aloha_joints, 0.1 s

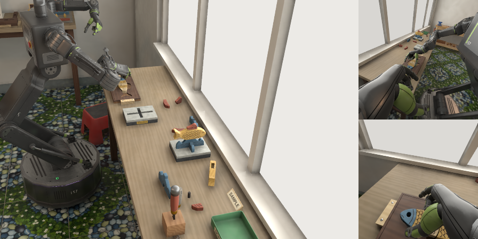R joints 47 46 -81 125 9 -67 115, 438 -77 63, 18 49 -85, 95 -31 3, 58, tips 16 -3 124, 15 96 126, 6 44 71, -10 40 63, -22 40 57. L joints 83 67 -84 89 144 -88 -31, 366 258 250, -65 -28 -70, -39 92 -2, 43, tips 15 -7 124, 15 -87 125, 6 -43 74, -10 -40 66, -21 -39 59. Torso joints 377. Base. Camera -410 -2058 1105, 46 71 -54, 85 -52 4
[1.447, 1.169, -1.464, 1.555, 2.506, -1.540, -0.542, 0.45, 0.015, -0.007, 0.124, 0.015, -0.087, 0.125, 0.006, -0.043, 0.074, -0.010, -0.040, 0.066, -0.021, -0.039, 0.059, 0.828, 0.807, -1.407, 2.178, 0.151, -1.174, 2.010, 0.60, 0.016, -0.003, 0.124, 0.015, 0.096, 0.126, 0.006, 0.044, 0.071, -0.010, 0.040, 0.063, -0.022, 0.040, 0.057, 0.377, 0.000, 0.000, 0.000]

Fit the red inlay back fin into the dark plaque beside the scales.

[1.447, 1.169, -1.464, 1.555, 2.505, -1.540, -0.542, 0.45, 0.015, -0.007, 0.124, 0.015, -0.087, 0.125, 0.006, -0.043, 0.074, -0.010, -0.040, 0.065, -0.021, -0.039, 0.059, 0.813, 0.862, -1.377, 2.199, 0.131, -1.263, 2.124, 0.60, 0.016, -0.002, 0.124, 0.015, 0.097, 0.125, 0.006, 0.044, 0.074, -0.010, 0.040, 0.065, -0.021, 0.039, 0.058, 0.377, 0.000, 0.000, 0.000]
